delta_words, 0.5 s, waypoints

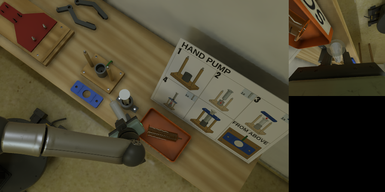R -75 999 152, -18 82 55, -83 17 -53, 30. Camera 1027, 0 97 24, 100 0 0

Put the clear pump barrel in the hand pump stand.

R left 29 up 40 away 20 tipaway 4 ccw 17 tipright 20 close 30
